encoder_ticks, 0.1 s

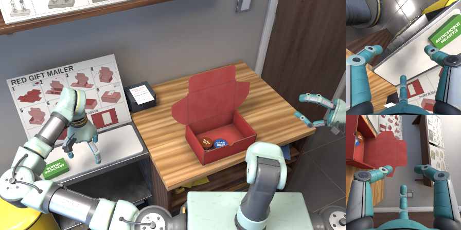R joints 95 83 -91 111 -14 43 118, 478 -256 277, 43 90 0, 48 -23 85, 56, tips 0 -36 146, 31 18 146, -32 19 146. L joints 106 78 -90 103 -131 132 83, 398 479 118, 0 -1 -100, -28 96 -1, 100, tips 0 58 147, 50 -29 147, -50 -29 146. Torso joints 287. Base. Camera -313 160 981, 72 2 -69, 1 -100 -1
3132,2989,1016,3311,1886,2532,3390,56,0,-36,146,31,18,146,-32,19,146,3259,2940,1024,3217,557,3548,2994,100,0,58,147,50,-29,147,-50,-29,146,287,0,0,2048

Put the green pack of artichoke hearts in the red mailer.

3132,2988,1016,3310,1886,2532,3389,55,0,-35,146,31,18,146,-32,18,146,3269,2978,1010,3118,504,3564,2930,101,0,59,147,51,-29,147,-50,-29,146,287,0,0,2048
